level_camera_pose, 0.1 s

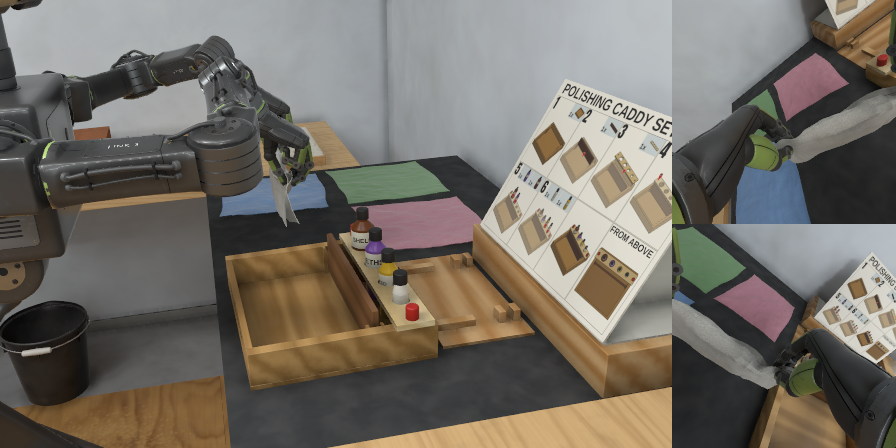R -108 416 1227, -2 100 5, 97 1 22, 0, tips 15 39 123, 24 53 125, 6 55 124, -10 43 56, -22 41 51. L -150 413 1426, 1 100 -5, -98 0 -20, 0, tips 16 -41 123, 24 -54 126, 6 -55 123, -10 -43 56, -22 -42 51. Base. Camera 591, -2 39 92, 100 5 0
R473604557498600505597501522000t500500500i500500500m500500500r500500500l500500500 L463603606501600495402500480000t500500500i500500500m500500500r500500500l500500500 B500500500

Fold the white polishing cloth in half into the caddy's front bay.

R474602554t501511496i498494498m500497499 L463602603t501491497i498508497m501501499
